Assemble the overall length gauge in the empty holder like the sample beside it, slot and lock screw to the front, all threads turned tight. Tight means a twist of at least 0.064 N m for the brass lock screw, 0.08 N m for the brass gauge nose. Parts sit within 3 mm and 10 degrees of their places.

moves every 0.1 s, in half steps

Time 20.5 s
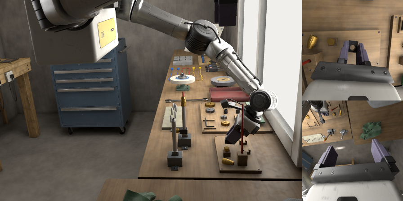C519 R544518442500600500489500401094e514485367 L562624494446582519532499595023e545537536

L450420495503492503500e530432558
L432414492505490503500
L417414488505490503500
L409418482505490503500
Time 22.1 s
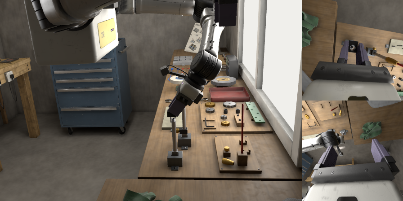C519 R544518442500600500489500401094e514485367 L512589479443581508514500599023e552512545

hold
L502504499
L501508497
L501510497
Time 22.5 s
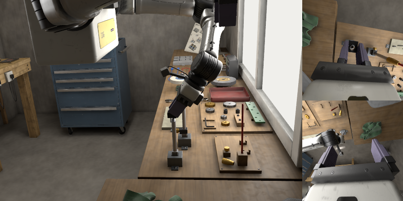C519 R544518442500600500489500401094e514485367 L512590479443581508514500599023e552513545

L499510498499498498500
L500510500
L500510500500500500500
L500508500
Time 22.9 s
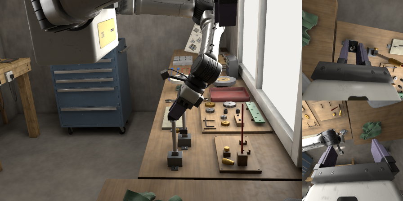C519 R544518442500600500489500401094e514485367 L512593479443582508514500599023e552514545

L500508500
L500510500
L500512500
L500510500
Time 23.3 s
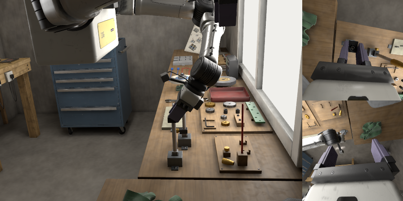C519 R544518442500600500489500401094e514485367 L512595478443582508514500599023e552516545

L500508500
L500506500
hold
hold
hold
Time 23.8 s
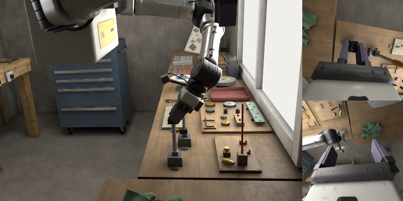C519 R544518442500600500489500401094e514485367 L512596478443582508514500599023e551517544

L500522500
L500544500
L500566500e491540490
L500574500e489544485
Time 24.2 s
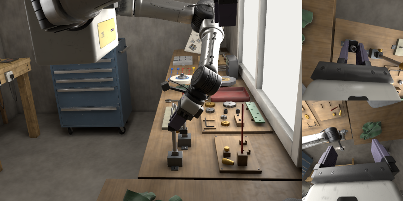C519 R544518442500600500489500401094e514485367 L512603479443582508514500599023e550522543

L500574500e487546485
L500564500
L502548499
L500536500
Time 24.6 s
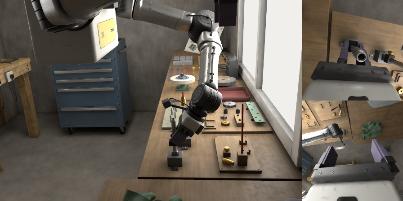C519 R544518442500600500489500401094e514485367 L512617479443582508514500599023e548531540

L500528500
L500522500
L500512500
L500504500
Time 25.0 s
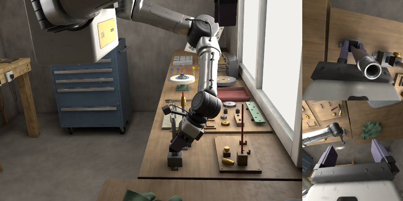C519 R544518442500600500489500401094e514485367 L512622479443582508514500599023e546534540

hold
hold
L500500500500500500512
hold
hold
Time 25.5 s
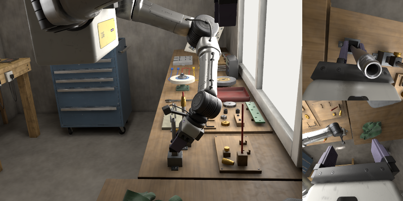C519 R544519442500600500489500401094e514485367 L512622479443582508514500599029e546535540

hold
hold
hold
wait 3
L514482498
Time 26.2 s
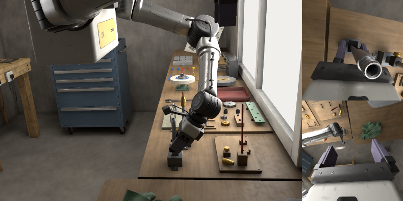C519 R544518442500600500489500401094e514485367 L512622479443582508514500599035e546535540

L526464496
L536450495499500498500
L537448497499500496500e514456506
L545438496500498494500e517444507
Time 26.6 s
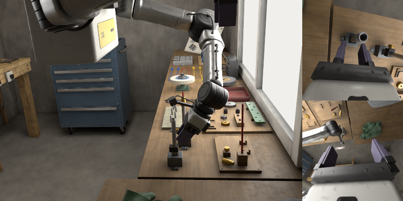C519 R544519442500600500489500401094e514485367 L518613478444582507514500599035e549528541

L555428495501496489491e518434509
L565414494502494480500
L573406492500492475500
L582406487500492473500
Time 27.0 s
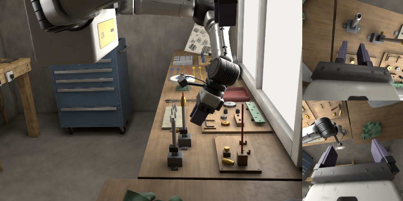C519 R544518442500600500489500401094e514485367 L531595476455589506510498600026e552512544

L586410481499494475500
L591416470497496478500e501430489
L593426463495498478500e499444477
L589448464494502481500e499470475
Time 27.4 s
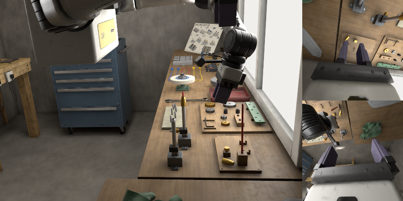C519 R544518442500600500489500401094e514485367 L550578471470595503506499600026e553498542

L585470471497504484500e498490473
L571498484500506487500e499504469
L556512491501506491500e498508473
L530512497501504496500e500512485
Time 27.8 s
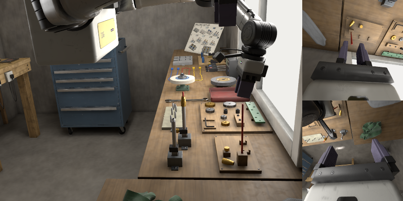C519 R544518442500600500489500401094e514485367 L565575466479598503510499600026e552497537

L510506499499502498500e499504498
hold
hold
L496518499
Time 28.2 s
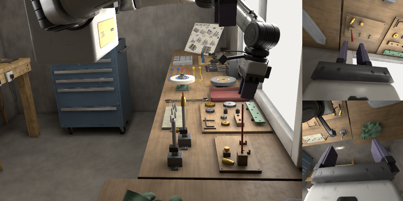C519 R544519442500600500489500401094e514485367 L567576466480598503510499599026e552498536

L492536500
L487550500
L488550502
L490544501
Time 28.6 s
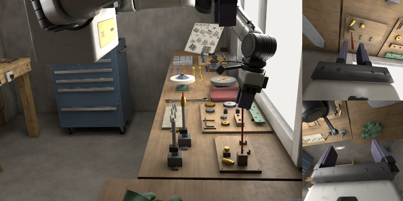C519 R544518442500600500489500401094e514485367 L564585466480598503511499599026e552503535

L494534502
L498518501
hold
L500500500
L500500500500500500474
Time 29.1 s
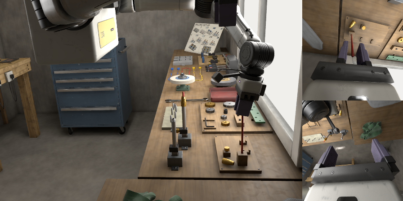C519 R544518442500600500489500401094e514485367 L564589467480598503511499599026e552506535

hold
hold
hold
hold
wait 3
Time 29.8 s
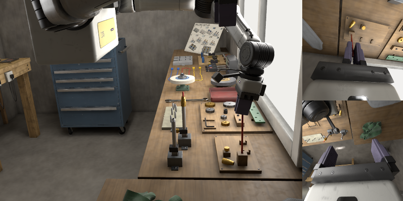C519 R544518442500600500489500401094e514485367 L564589467480598503511499599006e552506535

hold
hold
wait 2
L500474500
L498448501e504462505
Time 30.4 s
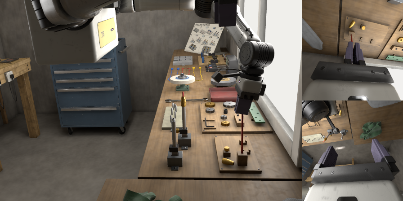C519 R544519442500600500489500401094e514485367 L564588467480598503511499599005e552505535

L498430501e502448508
L492428502
L476430512
L458436526
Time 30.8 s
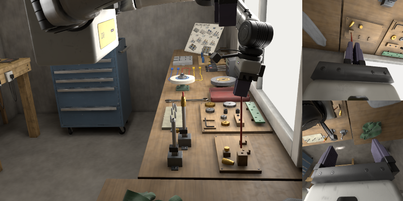C519 R544518442500600500489500401094e514485367 L562573467480598503510500599005e552495539

L432444544497500499500
L412448555e493438565
L398448557e488436556
L393444548500500500500
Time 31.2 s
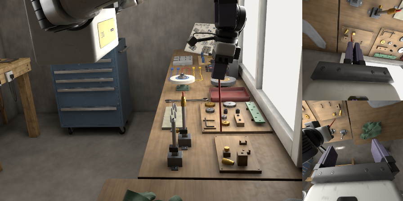C519 R544518442500600500489500401094e514485367 L545562478481598501510501599005e551482551

L392436531
L394430516501500502500
L399440500503500503500e486448488
L405458492502500506500e489462470
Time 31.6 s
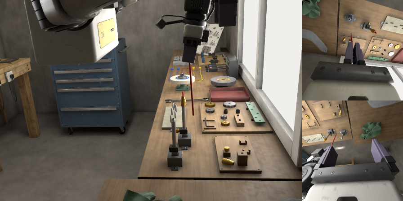C519 R544518442500600500489500401094e514485367 L523548482481598502510500599005e548470554

L422486485502500506500e496482461
L442506482e503502461
L469510487499500504500e502506474
L488504495499500503500e500502492
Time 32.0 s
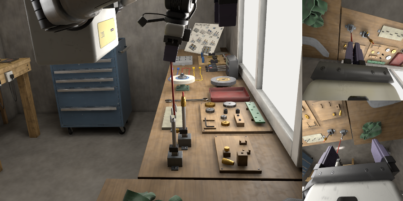C519 R544519442500600500489500401094e514485367 L510547479478598502510500599005e547468548

hold
hold
hold
L501504497
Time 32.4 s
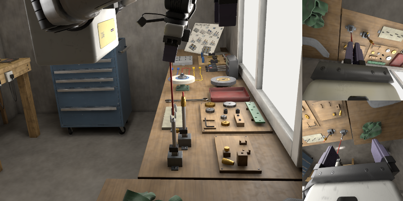C519 R544518442500600500489500401094e514485367 L510547479478598502510500599005e547468548

L501508497
L499510498
L500510500
L500510500
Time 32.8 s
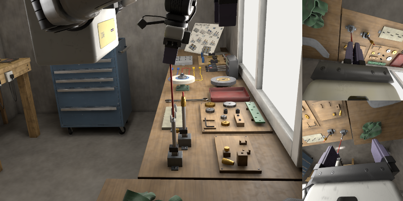C519 R544518442500600500489500401094e514485367 L510549479478598502510500599005e548469547

L500510500
L500510500
L500512500
L500512500
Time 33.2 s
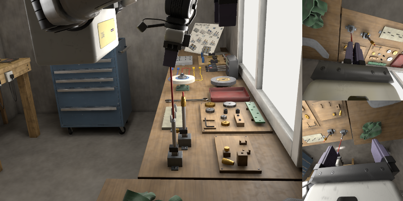C519 R544518442500600500489500401094e514485367 L510551479478598502511500599005e548471546

L500510500
hold
hold
hold
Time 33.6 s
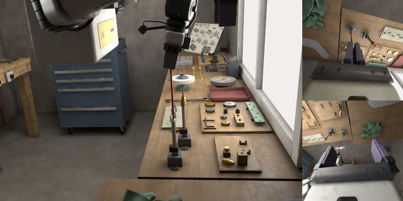C519 R544518442500600500489500401094e514485367 L510553479478598502510500599005e548472546

L500524500
L500550500
L500574500
L500582500
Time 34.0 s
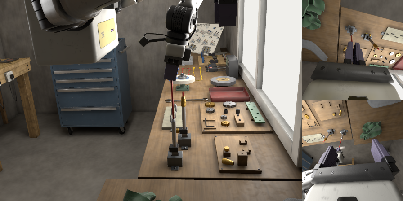C519 R544518442500600500489500401094e514485367 L511564479478597502511500599005e550477543

L500588500e511554474
L500586500500500500500e509554474
L500580500e505556475
L500572500e505548484
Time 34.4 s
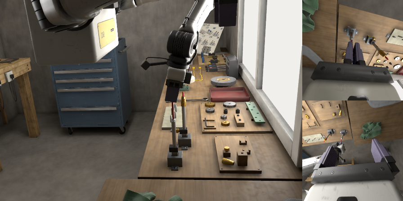C519 R544519442500600500489500401094e514485367 L510582479478597502511500599005e552489538

L500556500
L500542500
L500532500
L500524500
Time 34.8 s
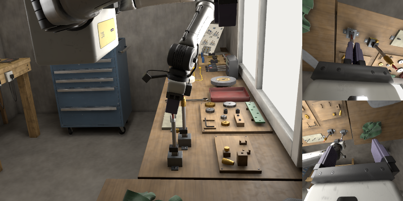C519 R544519442500600500489500401094e514485367 L510590479478597502511500599005e552496536

L500514500
hold
hold
L500500500
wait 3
L500500500500500500512
hold
hold
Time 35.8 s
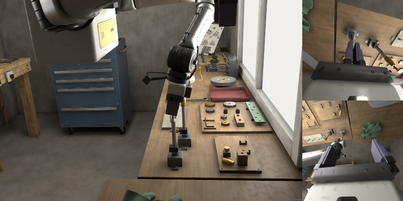C519 R544518442500600500489500401094e514485367 L510591479478597502511500599005e552498536

hold
hold
hold
hold
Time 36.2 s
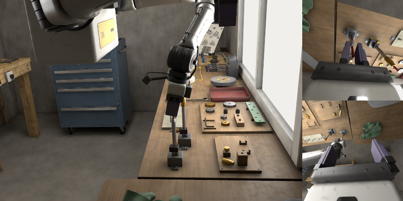C519 R544518442500600500489500401094e514485367 L510591479478597502511500599017e552498536

hold
hold
L506476500
L513454500500502500500
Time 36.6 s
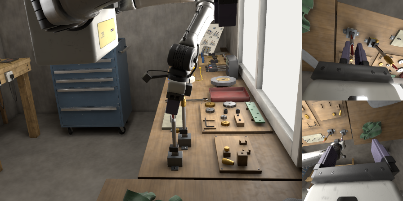C519 R544519442500600500489500401094e514485367 L511588479478598502511500599017e552497536

L520440498498506501500
L522444497498514501500
L526456496496524499500
L529472497494534500518
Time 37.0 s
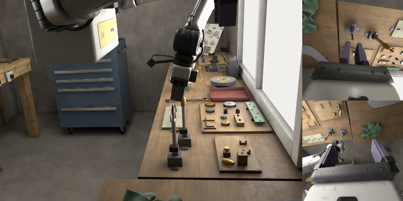C519 R544518442500600500489500401094e514485367 L516578478478598503523503597017e552489540

L530488497489546499500e500494513
L534502496487554500500e500504508
L536514495487560500500
L534522496487562500500
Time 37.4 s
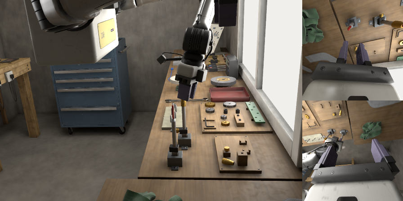C519 R544518442500600500489500401094e514485367 L523579477479598503559510580030e552490543

L532526496487562500500
L532528494487562498500
L530530495487562500500e502522499
L530528497489562499500
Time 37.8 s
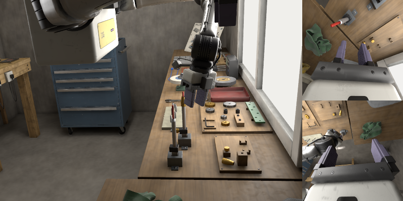C519 R544518442500600500489500401094e514485367 L530584476481598503587516546035e553496544

L530528497489562499500
L530526495490562501500
L528526495490564501500
L528524495490564501500e500518492
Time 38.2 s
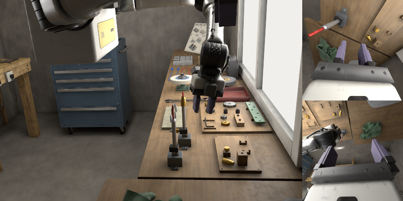C519 R544518442500600500489500401094e514485367 L536590475482598504598518502035e553501543

L526526496490564501500
L528524495492562500500
L526524496492562500500
L526524496492562502500
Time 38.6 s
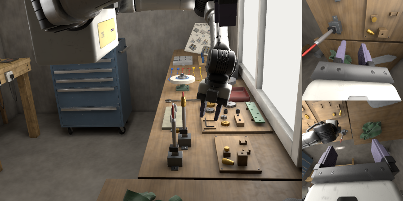C519 R544518442500600500489500401094e514485367 L541595475483598506589518458035e553506542

L524526495492562502500e498520486
L524526495492564502500e497520484
L521526493492564502500e497518484
L519526494493562504500
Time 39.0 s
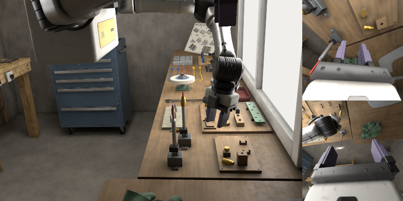C519 R544519442500600500489500401094e514485367 L546601473484598508561516422035e552510539

L517528493492562507500
L517528493492562507500
L514530491492562507500
L514530491492562507500e493526479
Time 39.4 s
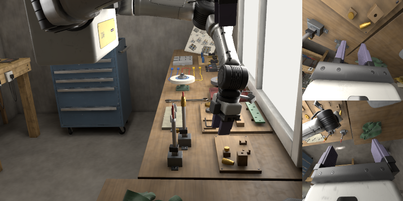C519 R544518442500600500489500401094e514485367 L549607472483598510520514403035e551517536

L514532491490562507500e493524483
L512530492490562507500e493524483
L510532491492562509500e490530480
L509530489492562509500e489530478
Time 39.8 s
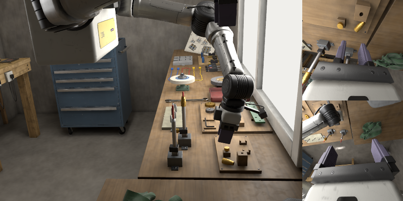C519 R544518442500600500489500401094e514485367 L552613470482598512476507403035e549522532

L509530489492558509500e489528478
L508526493494552508500e490524480
L506522494494542506500e491520486
L505516494495530506500
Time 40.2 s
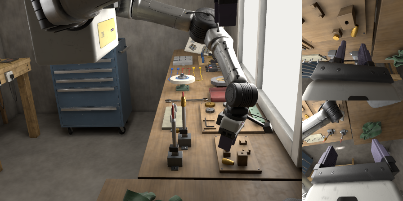C519 R544518442500600500489500401094e514485367 L553618468481597514444501417035e547528528

L501510497497518503500
hold
hold
hold
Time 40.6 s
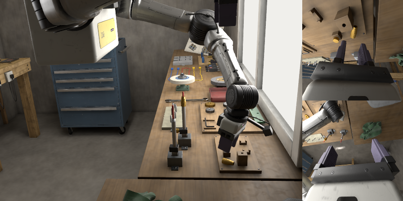C519 R544518442500600500489500401094e514485367 L553619468480597514440500420035e546529528

L496518501
L495538504
L489552505
L490552507
